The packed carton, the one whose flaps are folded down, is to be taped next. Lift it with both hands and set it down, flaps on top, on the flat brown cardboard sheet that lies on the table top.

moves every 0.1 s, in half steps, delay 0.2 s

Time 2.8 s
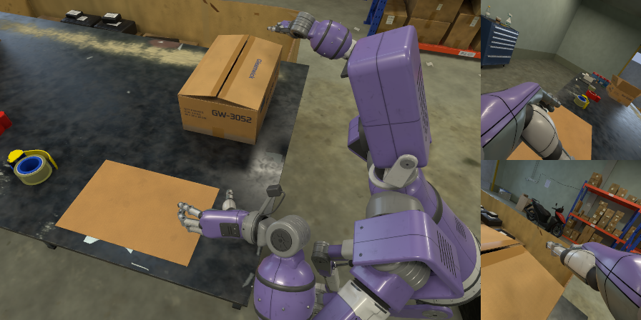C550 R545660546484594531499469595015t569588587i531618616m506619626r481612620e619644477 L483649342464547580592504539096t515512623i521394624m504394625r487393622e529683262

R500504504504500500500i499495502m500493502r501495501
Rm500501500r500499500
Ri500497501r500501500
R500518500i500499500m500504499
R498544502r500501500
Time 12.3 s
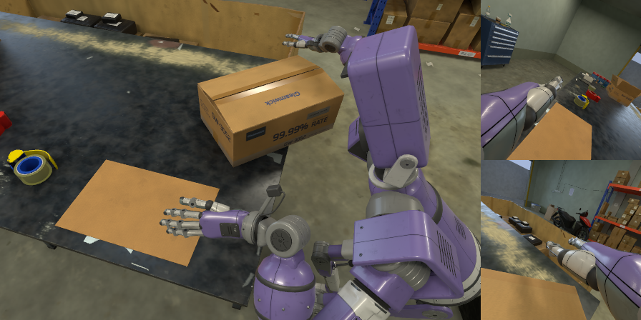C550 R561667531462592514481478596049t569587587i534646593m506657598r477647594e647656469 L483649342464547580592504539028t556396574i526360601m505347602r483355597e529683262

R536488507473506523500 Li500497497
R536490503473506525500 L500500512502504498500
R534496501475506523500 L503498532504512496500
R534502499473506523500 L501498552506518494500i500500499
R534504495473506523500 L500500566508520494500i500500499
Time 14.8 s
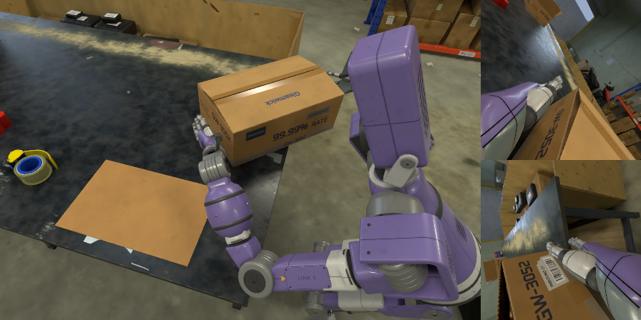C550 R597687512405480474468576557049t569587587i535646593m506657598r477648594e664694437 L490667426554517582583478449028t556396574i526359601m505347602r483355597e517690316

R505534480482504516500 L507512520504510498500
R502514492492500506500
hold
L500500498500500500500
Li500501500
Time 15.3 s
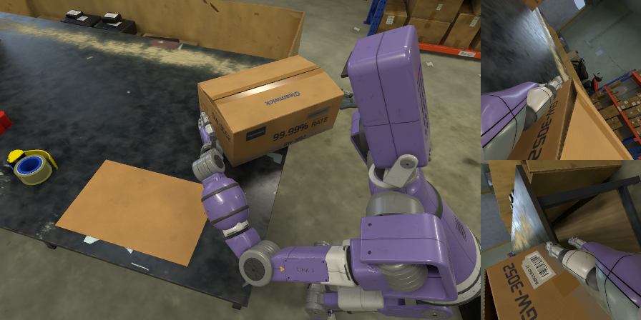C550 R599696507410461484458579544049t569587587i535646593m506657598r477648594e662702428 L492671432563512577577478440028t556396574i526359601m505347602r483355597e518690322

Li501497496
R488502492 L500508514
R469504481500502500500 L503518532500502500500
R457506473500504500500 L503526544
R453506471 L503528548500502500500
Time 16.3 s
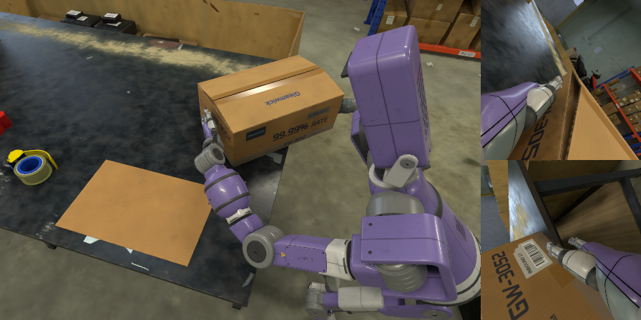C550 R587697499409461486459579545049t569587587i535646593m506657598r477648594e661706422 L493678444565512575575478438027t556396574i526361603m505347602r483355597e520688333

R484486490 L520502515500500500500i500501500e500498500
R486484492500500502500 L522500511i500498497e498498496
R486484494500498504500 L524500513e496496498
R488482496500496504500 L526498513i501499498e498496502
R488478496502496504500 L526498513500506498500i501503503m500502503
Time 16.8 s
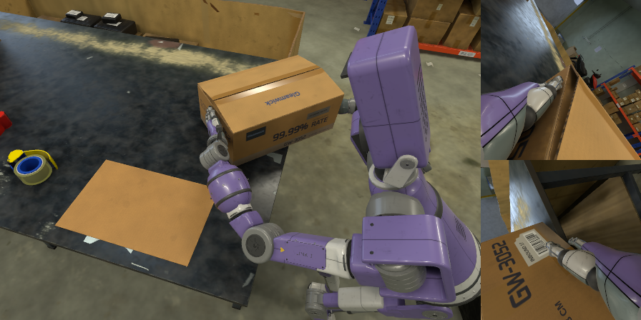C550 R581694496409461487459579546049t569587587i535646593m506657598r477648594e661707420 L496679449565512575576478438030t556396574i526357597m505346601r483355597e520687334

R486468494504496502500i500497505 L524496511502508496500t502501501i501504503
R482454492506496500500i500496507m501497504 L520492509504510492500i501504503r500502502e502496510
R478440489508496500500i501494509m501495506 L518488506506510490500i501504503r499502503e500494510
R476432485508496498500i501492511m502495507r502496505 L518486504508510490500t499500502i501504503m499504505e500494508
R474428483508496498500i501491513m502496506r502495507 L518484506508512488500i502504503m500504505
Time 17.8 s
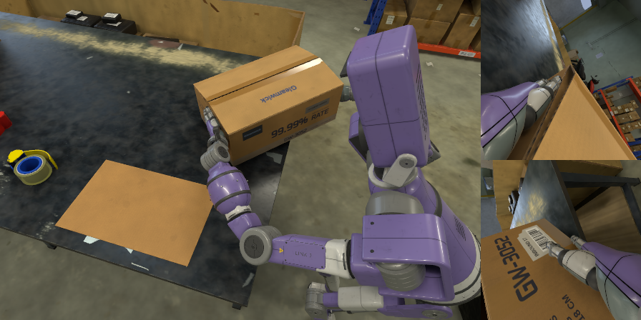C550 R577679494405472485469581549053t569587587i534651586m506660593r477648593e667697427 L494677449563500578575472440031t554394573i526354592m503343597r481352594e518686332

R478440483i500484520 L532452509t504503503i501503503m502509510r501506507
R480442483504492510500i500483521m500497504r500496505 L534444511t506504503i501503504m503510511r503507508
R480448483i501482521m500497504 L534446511i501503505m503511512
R480452483i500480522m500498504 L536452511t506504503i501503505m504511512r504508510
R480460483i500479523m500498503r500498503 L536462511t508505504i500503506r504510511
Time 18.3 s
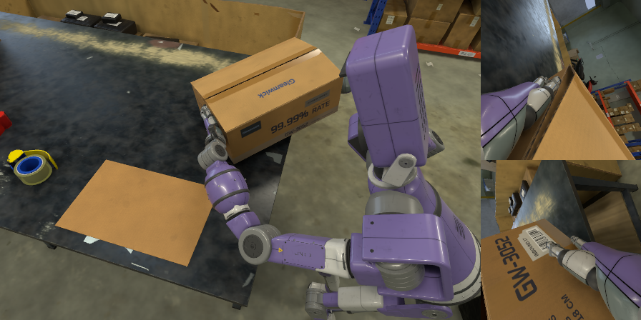C550 R576670494404476485472581551051t569587587i534651586m506655599r478647594e669692431 L493671448563495578573468439030t552394574i528355592m502343597r480352593e518685332

Ri500479522 L536470511i500504506m504512512
Ri500479521r499499502 L536476511m503512512r504511511
Ri500479522m499498503 Lt507505504i499503504m503512512
Ri500479521 Lt508505503i499504504r503511511
Ri500479521 Li499504505m503512512
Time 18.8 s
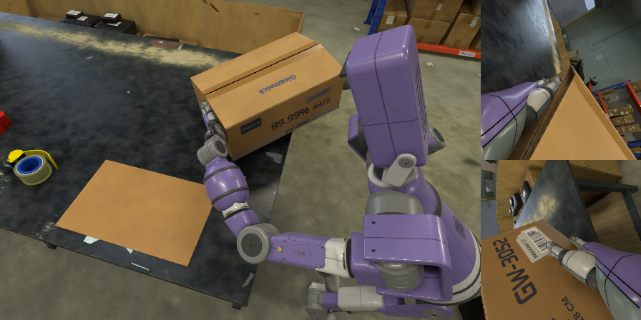C550 R576667494404477486473582551050t569587587i534648591m506656599r477648594e670690432 L493668448562496578574469440030t553395574i528355594m504345599r482353595e517683332

Rr500498503 Li499504505m503512513r503511511
Ri500479521 Lt509505502
R477476481 L538476511i499505506
R471472475i500478521 L532472505t509506503i498505506m503514514r503511512
R461468467i500478522r501498502 L526470499t510506502
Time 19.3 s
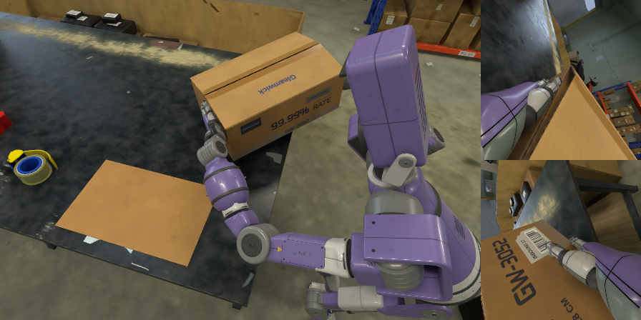C550 R576667494404477486473581551050t569587587i534647592m506657598r477647594e670690432 L492668448562496579574469440030t553395575i528355595m504345600r482354596e516683331

R451468461 L516468494t512506501i498506506r503511512
R445470455i500478522r500499501 L510470488t512506501r503511511
R437472450i499476523 L501472480504514504500t511505501m502514513
R429472444502486514500 L495474472i498505506r503512511
R420474438502484514500i496478521r500499502 L489474464504514506500t506504502i500506507m503514513r503511510
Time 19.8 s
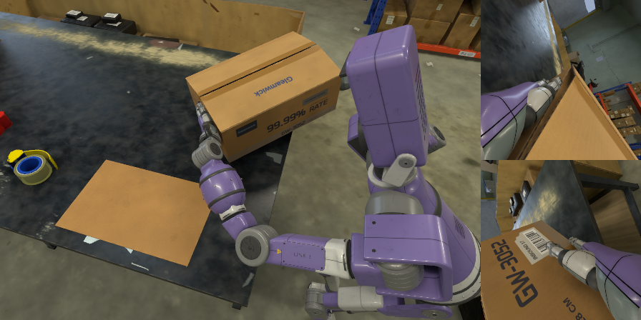C550 R571665491404477486473582551050t569587587i536647591m506658597r477647595e670689433 L488667444561496579574469441029t553395574i527356596m505346601r483355597e515682329

R414474434502484512500r500498503 L483470462506510504500t498499500i502506507
R414476432500484512500i495481518 L481472458506508504500t494496499i502507508m506515515
R416476432500484514500i495481518r501496505 L483474458506508504500i503508509m506516515
R416476432500482514500i494482518m499497504r501496505 L483474458506508504500t495497499m507516515r505512512e492484486
R416476434500482512500i494482517m499497504 L483472456506506504500i504509509
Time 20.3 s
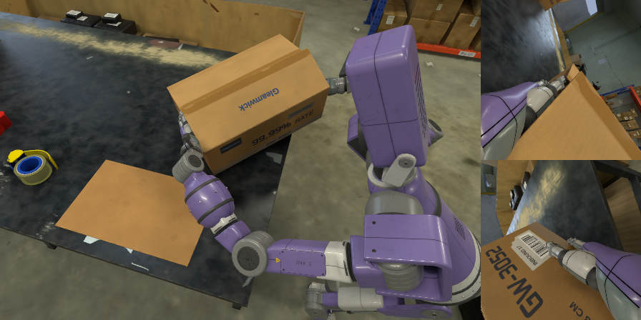C550 R556664480404477483472581551048t569587587i537644595m506657598r477649591e668686439 L474666430559497580576468443034t560399576i523355595m502345600r481354596e513681323

R416476434500482512500 L483474456506506504500t500500499i504509509m508516516
R416474434500482514500i494482518m499496505 L485474454506506504500i505509509m508516515r505512512
R416474434500480514500i495483517e440480566 L485474454506504504500t499500500i505509510m508517515
R418474436500478514500i495484516e438474566 L487474456506504504500i506509510m508516515
R420474438498478514500m501497504e430478562 L489474456508504504500m508517515
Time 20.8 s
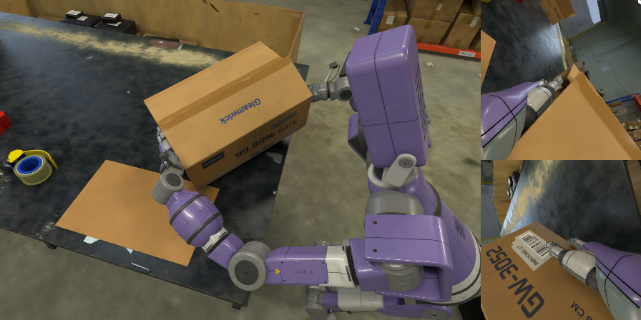C550 R538665468405477477468581550049t569587587i535644595m505657597r477647593e659683452 L459666413554498584579468448031t557397574i524356595m503346601r482355597e511679315

R420474438498480512500m501497503e421490556 L491474454508504506500
R418472438500478512500r501497505e415494550 L491472454506502506500t499499500i506509509
R418472438498476514500i494484517e413488546 L491474452506502504500
R420470440496478514500m501499501e413486540 L493476454506502504500t498499500
R420472440496478514500r501493510e409490534 L495476454506500506500t497499500i505509509
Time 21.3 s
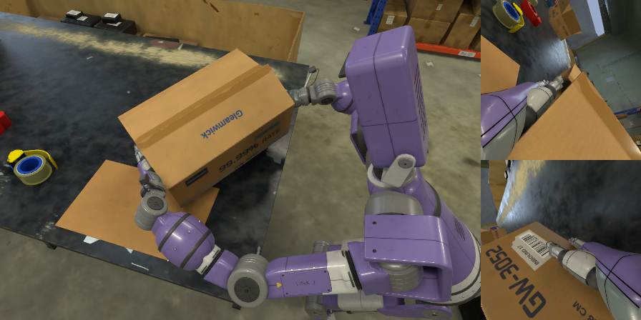C550 R519665457408477467463581546048t569587587i535645594m505655600r477650590e643680465 L447666395545498589584469456031t557397574i526356596m504347602r483355598e510678305

R420470442496476514500m501501500r501492512e409502524 L497474458506500506500t498499500
R423472444494476514500r501491513e400528507 L499474460508500506500t497499500i505510509r502512511
R420470440494476514500i495484517m501501499r501490513e392548493 L499474458508498506500t496499500
R420472436494476514500r501491512e392544485 L501474460506498506500m506517515
R418470434492474514500e391536481 L501472460506498506500t496499501i506510510
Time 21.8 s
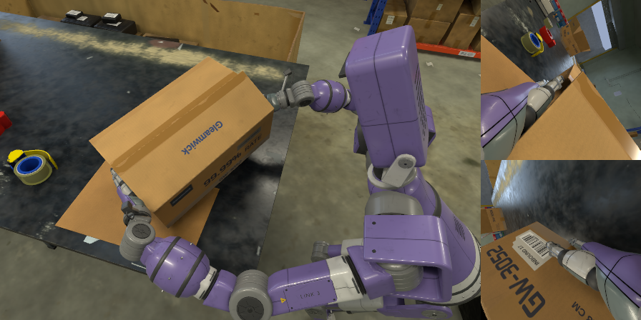C550 R500665447414477456457581541049t569587587i534645594m506657598r477650590e621680471 L436666376533498594589468468030t557396574i526356596m505346602r483355598e511677296

R420468436492474514500i495487514 L503472464506498508500i506511510
R418470434492474512500i495487513r501493508 L505476464506496508500i506511511r502511511
R418468432490472512500i495488513m499500500 L505476466506496508500i506510510
R420468430490472512500m499500499r501495506 L507474468506496508500t495499501i506511511
R420468430490472514500i494488513r501497504 L507476470506496506500i506510510r502511510
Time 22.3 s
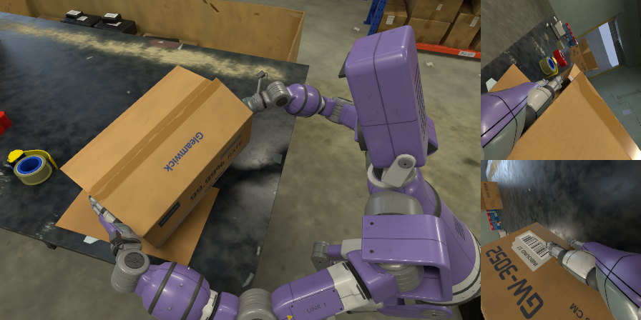C550 R480665437421477442452581534049t569587587i535645595m506656599r477646596e598687468 L428667357518499598593468482030t557396574i526356596m505347602r483356598e514678285

R422468430490470514500r501498503 L509476474506496506500
R424470428490470512500i494488513m500500499 L509478478504496508500r501510509e509500480
R430474430488472512500i494488512m500500498r501496505 L512480484504498508500
R436476430488474512500i494489512m500500498r502495506 L514484490504498508500
R444480433488476510500i494490511m500501497r502495506 L514488498504500508500i506511510m506516515
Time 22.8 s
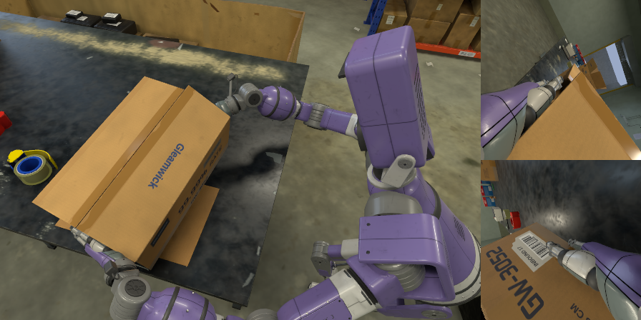C550 R461665428433477430446581525049t569587587i535646594m505657598r477648594e576687460 L423667339501498600595469498030t556396574i526356597m504347602r483356598e518678275

R452480437488476510500i494491509m500502496 L514488504504502508500t495499501
R460484441486480510500i495492508m500503494r501496505 L516490514502504508500
R469486445486482510500i495493507m500503493r501496504 L517498520502506508500
R481492448i495494506m500504493r501497504 L517504528m507516514r503510510
R491492454486488510500i495495506m500504492r501497503 L519508536504512508500t494498501i506511511
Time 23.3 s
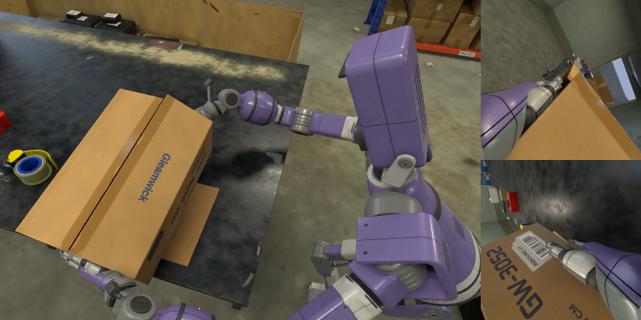C550 R447669421442476422443580517049t569587587i534645594m506657598r477647594e562685450 L421669329489500599594469511029t556396574i526356596m504347602r482356598e522679269

R495494460i496495506m500503492r501497503 L521508539r502509509
R497488462i497494507m501503493r502496503 L521506539t493498502
R499486462i499494508m500499500r502497502 L521504541t494499502m508516514r503509509
R499482462i499493508m500497506r501498501 L519504540506516508500
R499476464i500493509m500496508r501499500 L519498538t494499502i502511510r503508508
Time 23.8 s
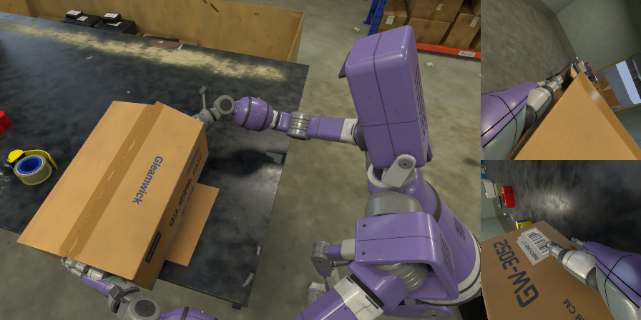C550 R445676420445475421443581514053t569587587i532649589m506661590r477648594e560687447 L420675327485501599594469514030t557396574i529356597m504347602r481356598e524681268

R497472468488492510500i501492509r500499499 L517498536t495499502i501510510
R497474472i501492510r500500499 L517500532504516506500i501510510
R497474474490494510500i502492510r500500499 L515502528t496499501m504514513r500507507
R499476478r500500498 L515500524i498509509m503514513r499507507
R499474480i503492510m500499502r500500498 L515500524502516502500t502500499m502514512r498506506
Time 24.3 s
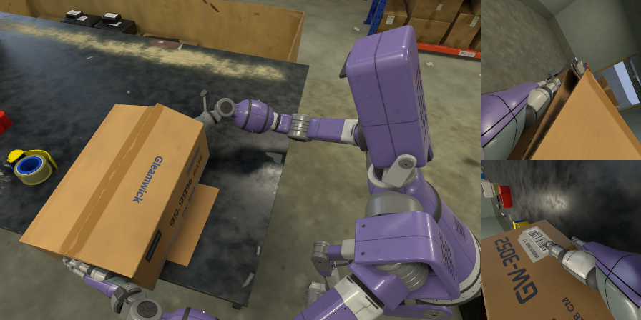C550 R445679420445474421443581513052t569587587i532650587m506658596r477649592e560688446 L421677327485501599595471514027t551395576i533357597m508348603r485356599e524683269

R497472480494494510500i504492510r500500498 Li496508508m501513512r497506506
R497470478i504491510r501500498 Li495508508r496505505
Ri505491510m500497504r501501497 Li494508508m500512511r496504505
Ri505491510r501501496 Li494508508m500512511r496504504
Ri505492510m500496505r500501496 Lt501500500i494508508m499512511
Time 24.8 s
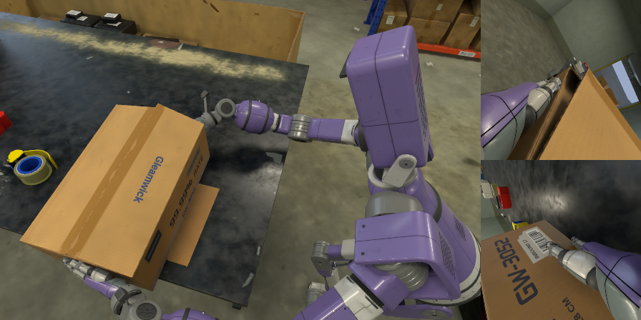C550 R445680421444474421443581513052t569587587i532650588m506659595r476650591e561689446 L421678327486502599595473514027t553395575i533358598m508348603r485357600e524684269

Ri506492509r500502496 L513498526i493508508r496502502
R499476480494494510500i506492509m499496505r500502495 L513500524t501500500i493508508m500512511r497504504
R500482486r500502495 L513502520502514498500t499500500i492508508m500511511r498504504
R500484490494496510500i506492508r500502494 L512504518t501500500
R500484492i506493507r500502494 L510504516502514498500t503501500i494508507
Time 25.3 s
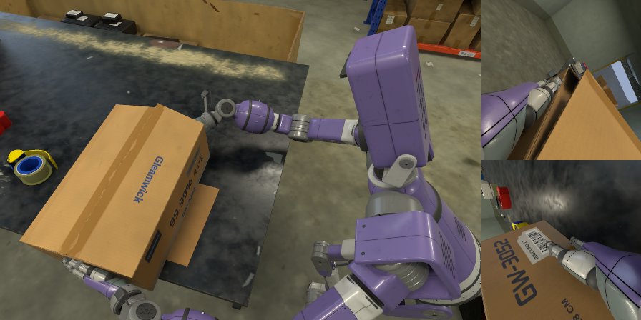C550 R446680421444473421443581513051t569587587i533649589m507658597r477650591e561689446 L421678327486502599596474514028t554395575i529357597m505348603r481356599e524684269

R500484492m499497502r500499501 L510502514502512498500i495507506m500510509r499502502
R500484492498496510500i507494506r500498503 L510502514500510498500t501500500m499510509
R502482498i507494505m500498501r499499501 L510500512t501500500i497506505m498509508r500501501
R504476504m501499499 L508498510498510498500t501500500m498507507
R506476510i506495504m502500498r499501498 Lt500500499i499505504m498506506r500500499
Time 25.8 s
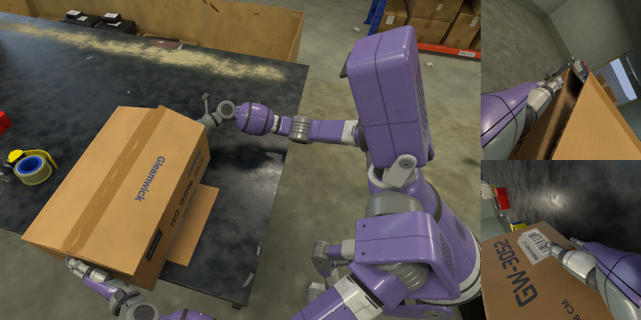C550 R446683422444472422443581511050t569587587i534648590m504656599r478648594e561690445 L421678327488504599596475512027t557397575i524360600m506350605r481358601e523684270

R506476510i503499499m504500499r500501498 L508500512498506498500t501500500i499504504m497506505r501497497
R504478512i497503496m504499499 L508502510496506500500t499499500i500503503r501497496
R504482516i494505495m505499499r501500499 L508504508494506500500i500502503m497505504r501497497
R506486518m504500499 L506504506494506500500i501502502m497504504
R507488520m503500499r502498502 L504502500496504500500t499500500i501500501
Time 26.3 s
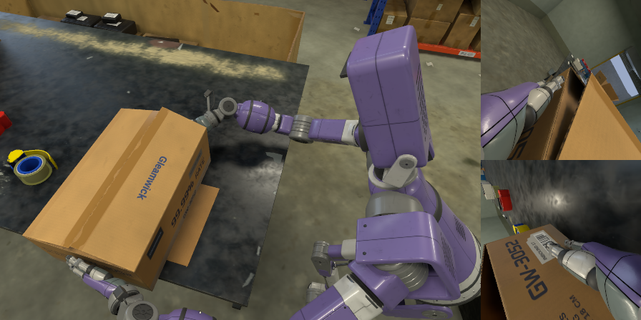C550 R448682427445471421441580511048t569587587i540641598m504659595r475649591e562690447 L421678327490507599597476511026t558397574i524361601m506351606r482356599e523683270

R507496524m499501499r501496504 L500502494496502500500i502496496m498502502
R509498530498500502500r501499499 L498502488496502500500i502495495m499501501
R515494536m498501499r500502497 L495498476i501496495m500496496
R519490538 L495492466m501493494
R527478539r499501499e523488529 L499484460m502494494
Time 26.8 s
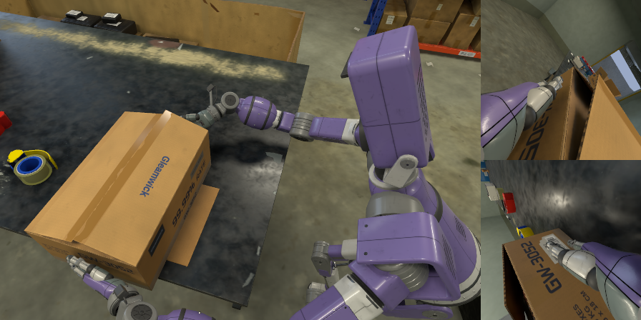C550 R450680433446469421440579510049t569587587i535644595m507657598r478646596e563689448 L422679326492512599597478510025t556396574i526359599m503354609r482355597e522682270

R537464539e531488535 L501474460
R547448535 L505462462m501498497
R553440525 L509452466m500497496
R552436515 L511448474m500497496
R548438509 L513450480e507474474
